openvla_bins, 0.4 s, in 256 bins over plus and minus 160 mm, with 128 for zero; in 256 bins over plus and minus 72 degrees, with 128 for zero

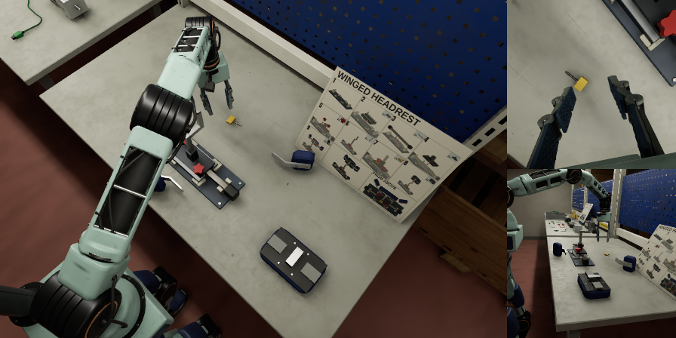R -112 -208 1059, 8 50 86, -94 33 -11, 55. Base. Camera 1830, 0 -44 -90

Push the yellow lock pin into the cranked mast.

148 123 146 131 100 89 102 128 128 128
